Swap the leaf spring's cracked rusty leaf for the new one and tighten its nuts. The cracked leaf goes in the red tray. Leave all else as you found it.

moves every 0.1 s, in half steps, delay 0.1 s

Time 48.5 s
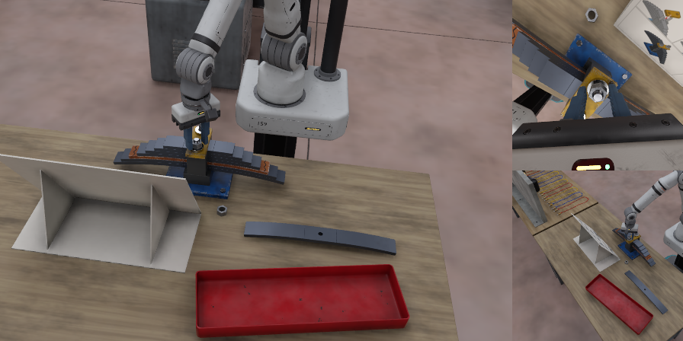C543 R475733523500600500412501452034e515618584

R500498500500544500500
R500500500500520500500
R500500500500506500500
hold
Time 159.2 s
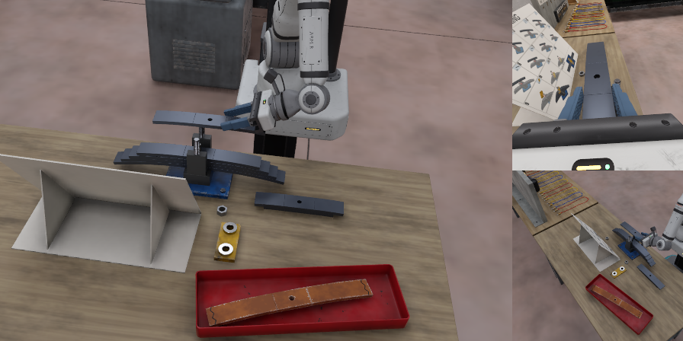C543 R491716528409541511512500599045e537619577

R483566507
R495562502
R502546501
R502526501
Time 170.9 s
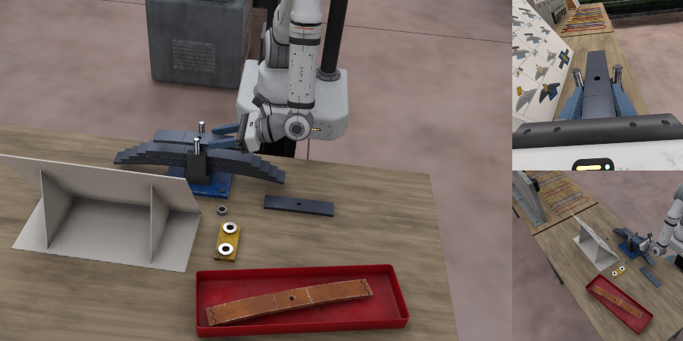C543 R483734531407534512513500599045e536628559

R500496500500500504500
hold
R499498502
R501500503502500505500
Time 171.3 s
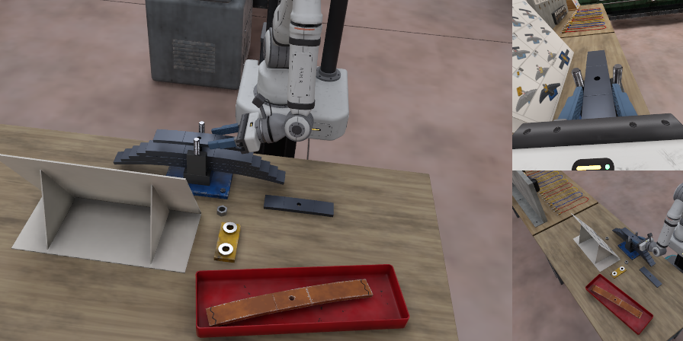C543 R483734531407534512513500599045e537629559

R501506503
R502512501
R500516500
R501518503
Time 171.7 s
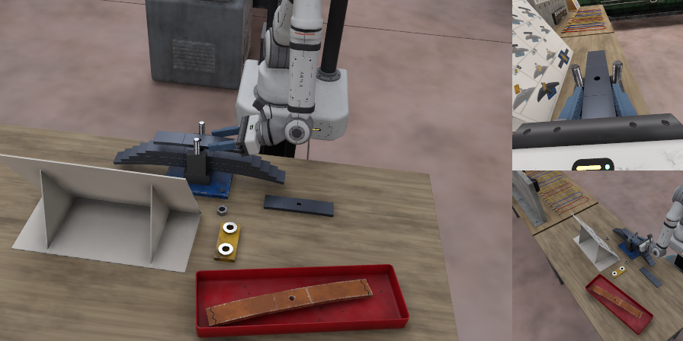C543 R483736531406533512513500599045e537630556

R502520501
R502518501
R500516500
R499510502
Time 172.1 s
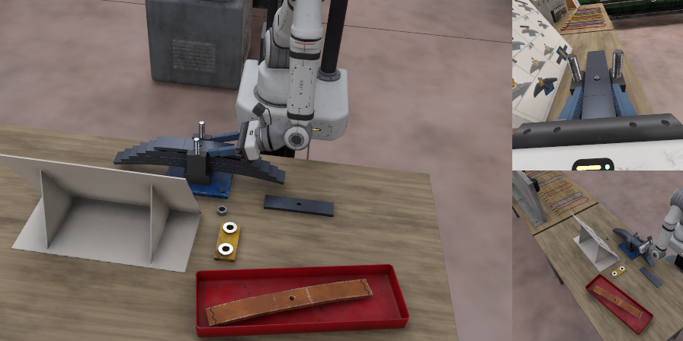C543 R483741531406533512513500599045e537633552

hold
hold
R500496500501500503500
hold
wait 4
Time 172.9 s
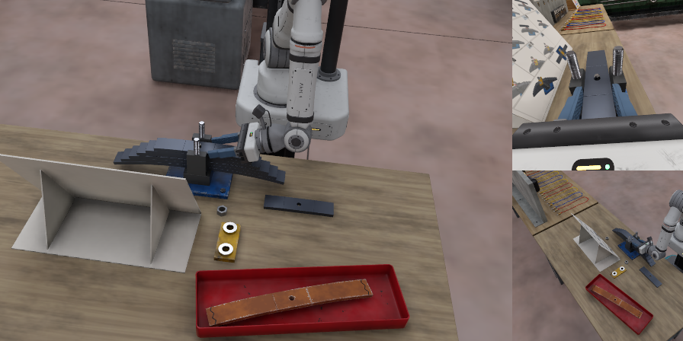C543 R483742531406532512513500599045e537635550

hold
hold
R502496501501500503513
R500500500500500500500
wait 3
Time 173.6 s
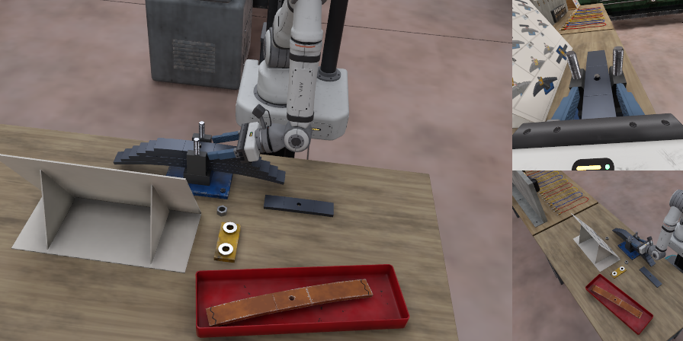C543 R483742531406533512513500599058e537634551

R501492503
R501480503
R510468498
R525458490501500498508
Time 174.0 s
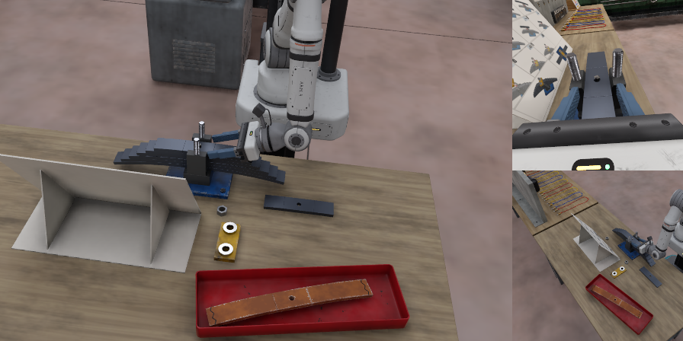C543 R483740532406532512513500599058e537633552

R551466478
R575482469
R593506463498500499500
R602522458
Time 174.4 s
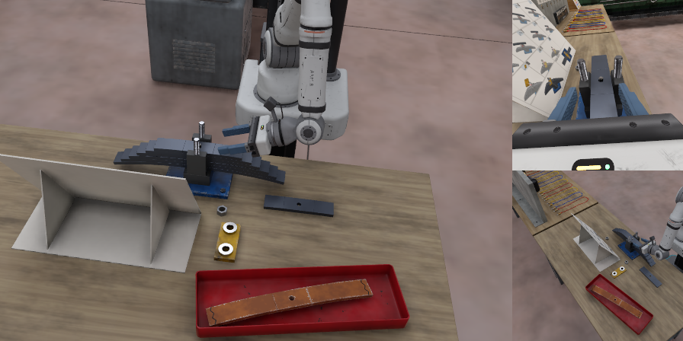C543 R492734528406533512513500599066e542630557

R604534459
R604544459
R602550458501500498500
R601550460
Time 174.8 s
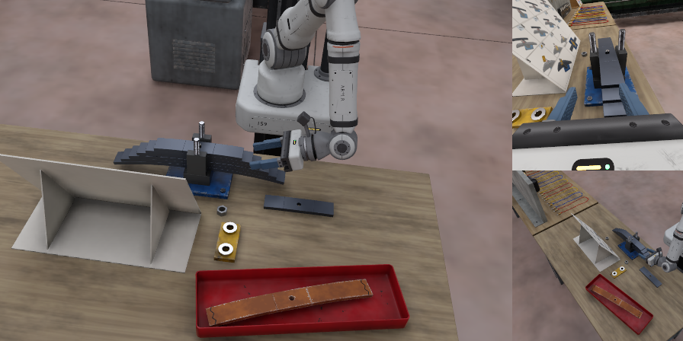C543 R513740520407533512513500599066e555637551

R600550459
R601550460499502497500
R597548460
R589544463499500497500
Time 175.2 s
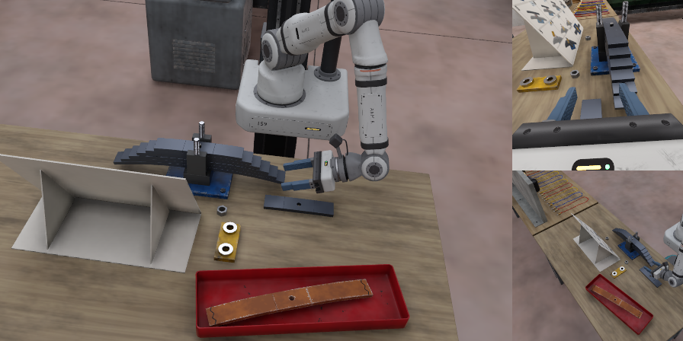C543 R531748512407534512513500599066e568649544

R569536471
R547526480
R525514490
hold
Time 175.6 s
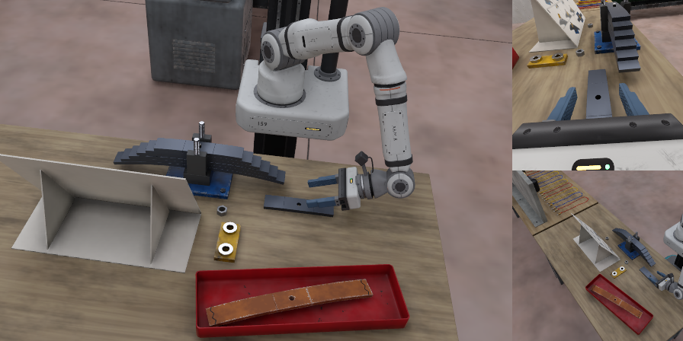C543 R548756506407535512513500599066e577659541

R503500499
hold
hold
R500508500
R500520500
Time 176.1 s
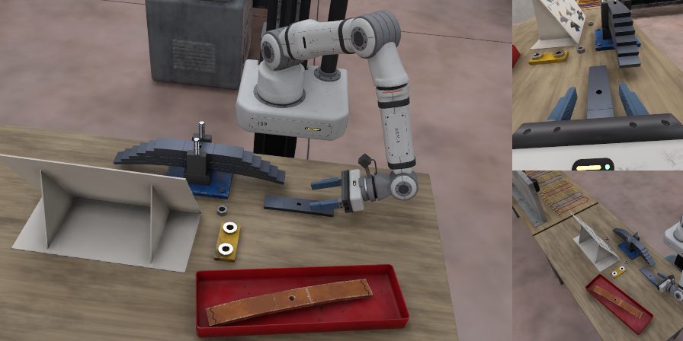C543 R550758505407536512513500599066e578660541

R500534500
R499540502
R499534502
R499522502
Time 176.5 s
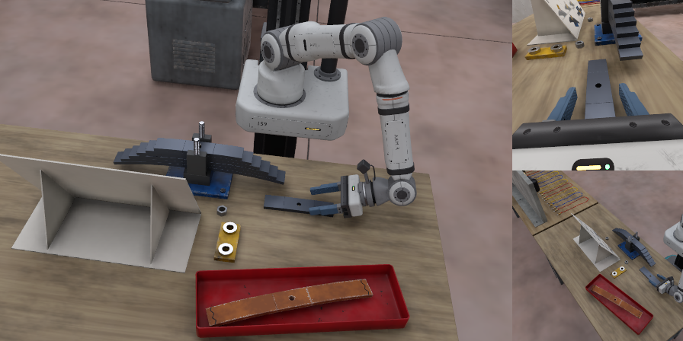C543 R550763505407536512513500599066e579664538

R500510500
hold
hold
R500500500500500500460
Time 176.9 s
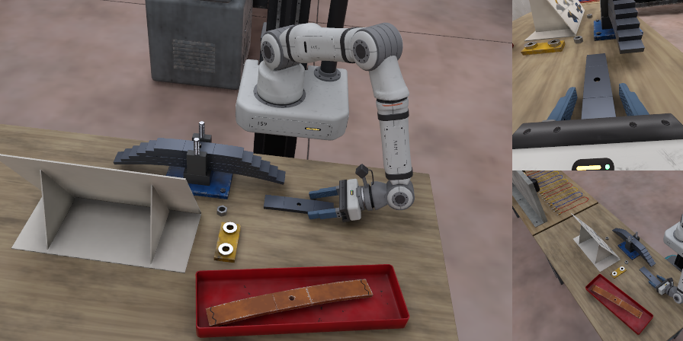C543 R550766505407536512513500599066e580666537

R500500500500500500460
R500500500500500500460
R500500500500500500460
R500500500500500500460
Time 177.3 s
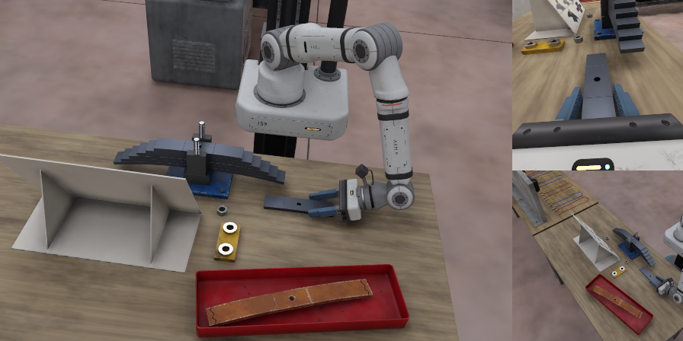C543 R550766505407536512513500599046e580666538

R500500500500500500490
R500500500500500500490
R500500500500500500490
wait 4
R500494500
R500484500
R500464500
R501444503
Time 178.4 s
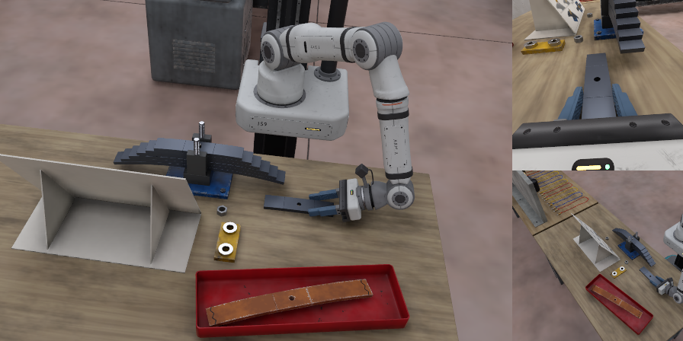C543 R550766505408537512513500599045e580665538

R502420501
R497404501
R486394506
R472394513
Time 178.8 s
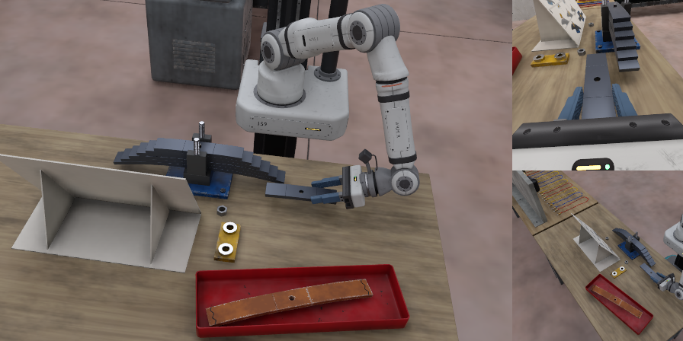C543 R550752505408537512513500599045e576655543

R456398519500500504500
R440406522
R424416530
R415424535
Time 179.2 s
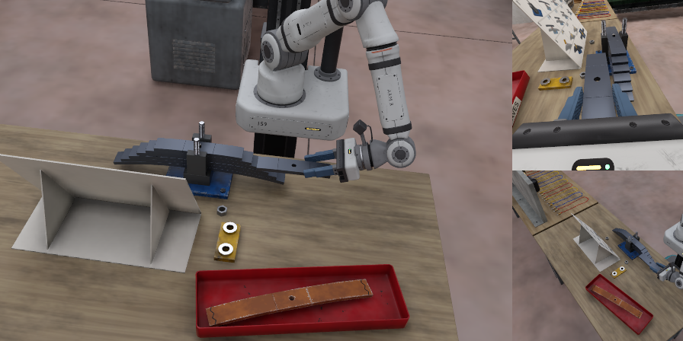C543 R543735508408537512513500599045e567640553

R408430538
R404434538
R402440537
R401446539
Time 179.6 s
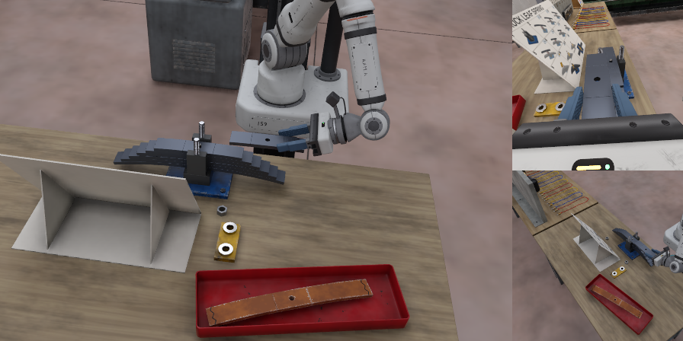C543 R523719515408536512512500599045e554628564

R400456541
R398468542500502504500
R398486542
R404504538
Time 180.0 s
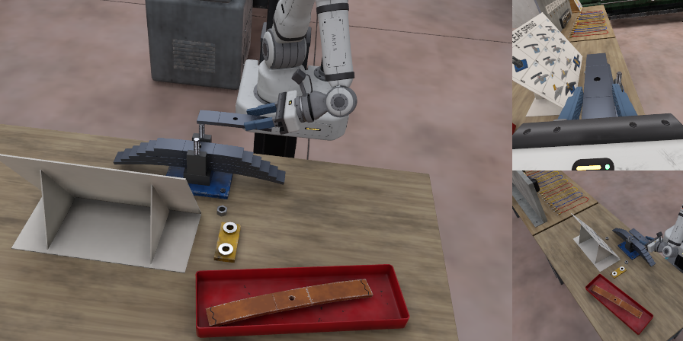C543 R503710524407536512513500599045e543620576

R417528534501500503500
R436548527
R458566518
R476576508
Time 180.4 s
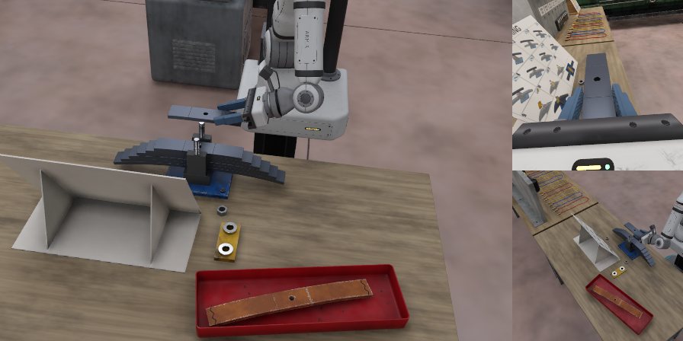C543 R487714530407535512513500599045e536619576

R489572504
R497562501
R502542501
R502524501
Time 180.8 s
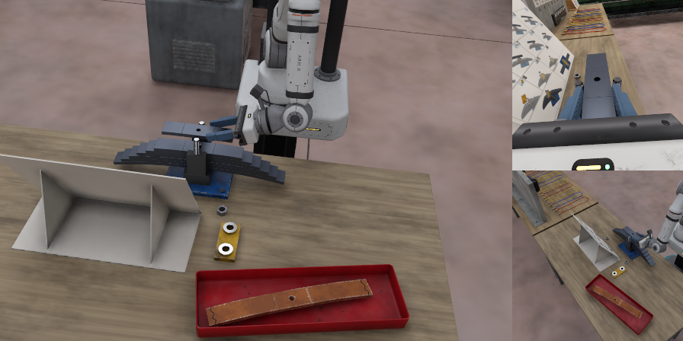C543 R482729532407535512513500599045e535625564

R502508501
hold
hold
R500496500
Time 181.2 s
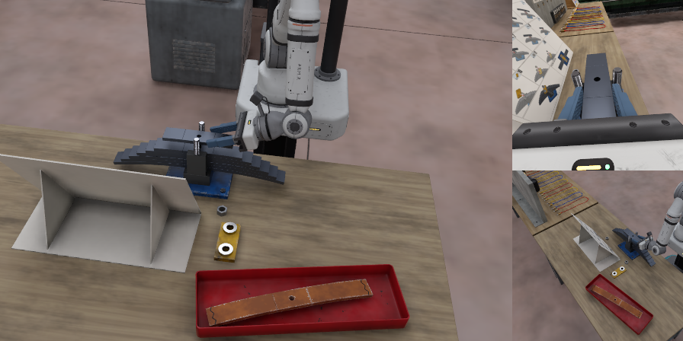C543 R482733532407535512513500599045e536628560

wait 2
R500498500
R502502501
R502508501
R502512501
R500514500
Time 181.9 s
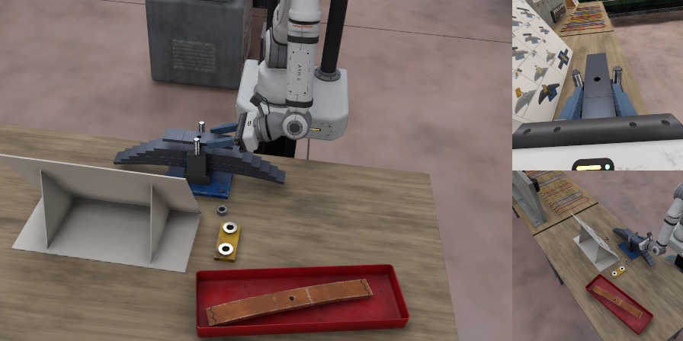C543 R482734532407535512513500599045e536628559

R502516501
R502518501
R502516501
R499512502
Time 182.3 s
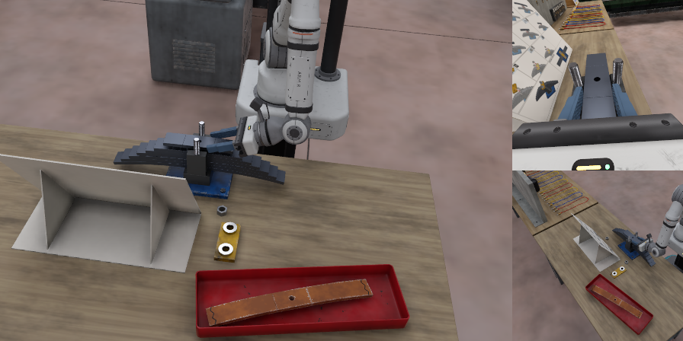C543 R483737532407535512513500599045e536631556

R499506502
hold
R502500501501500503500
hold
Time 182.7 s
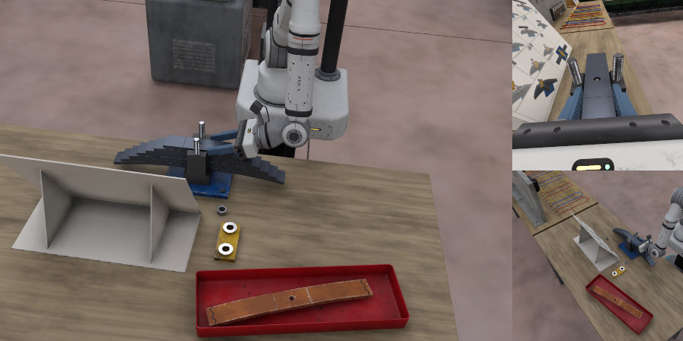C543 R483740532407535512513500599045e536632554

hold
R502498501
hold
hold
R500498500
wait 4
R500498500501500503513
R500500500500500500500
hold
hold
hold
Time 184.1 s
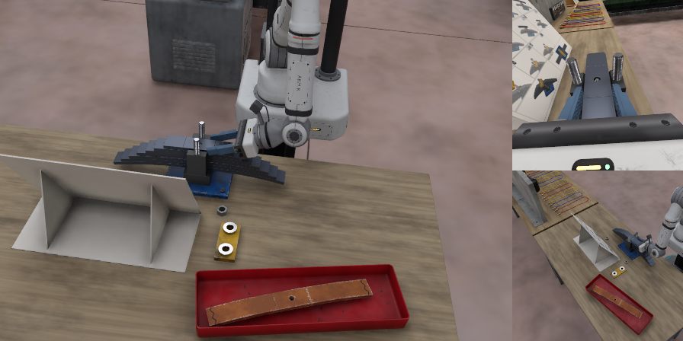C543 R483740532407535512513500599045e536632554

hold
hold
R500492500
R500482500
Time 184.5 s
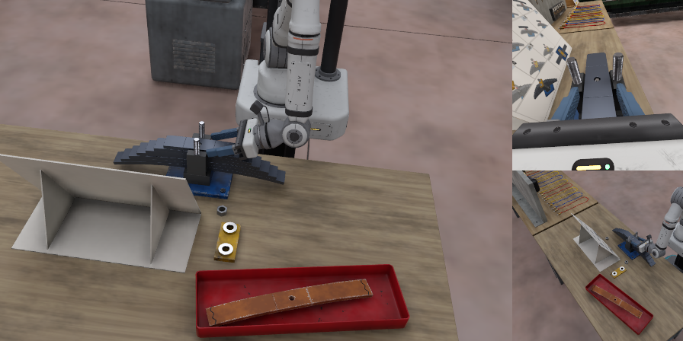C543 R483740532407535512513500599058e536632554

R500466496496500498500
R502452487490504493510
R504452469476510484500
R508464446463516476500
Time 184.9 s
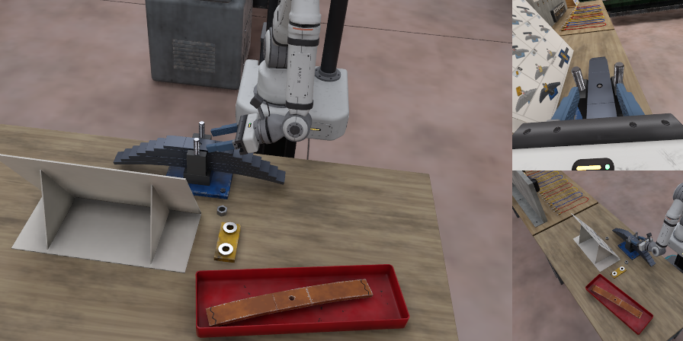C543 R483735531407536512513501599058e536628560

R511492426449526467500
R515520409438538457500
R518544402435546451500
R519556400437552450500
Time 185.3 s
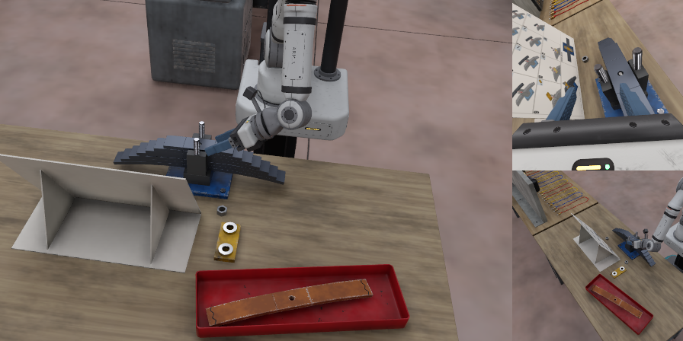C543 R485731517421560511534529589068e533624567

R520564403443558448500
R522566404448564446500
R523566405454568447500
R524566407462570446500
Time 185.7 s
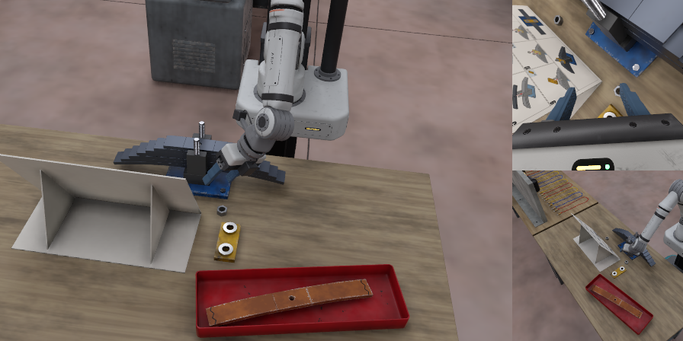C543 R489743497451587507576539552068e527629559

R523562411471568449500
R520554421479564452500
R517542437486550460500
R513528460491534472500
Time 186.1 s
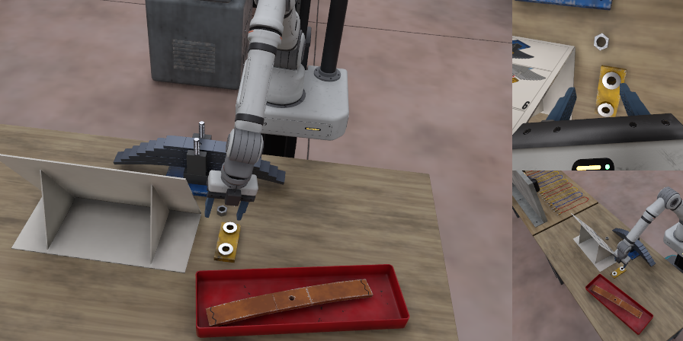C543 R494754479486599502599514504068e518639547

R508516479497518483500
R503506493499508493500
hold
hold
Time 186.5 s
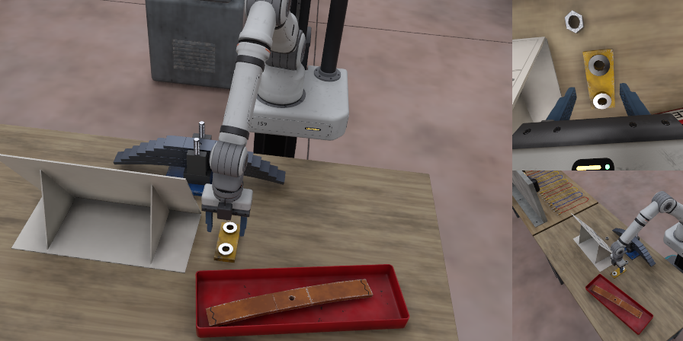C543 R495758473500600500599500487068e515644543

hold
hold
R503510499
R505522498
